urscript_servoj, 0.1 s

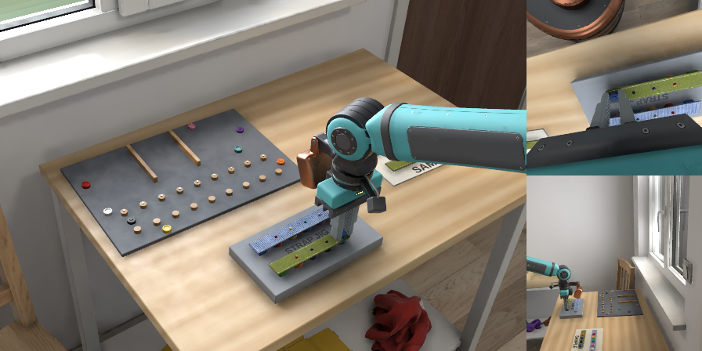R joints 3 -15 128 0 67 14, 473 -24 52, 0 0 -100, 31 95 0, 15. Base. Camera 91 809 923, 43 -64 -64, -81 -59 4
servoj([0.0601, -0.2664, 2.2323, 0.0024, 1.1709, 0.2519])
rq_move(219)
set_base([0.000, 0.000, 0.0000])

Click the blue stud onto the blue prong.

servoj([0.0596, -0.2646, 2.2365, 0.0024, 1.1658, 0.2525])
rq_move(196)
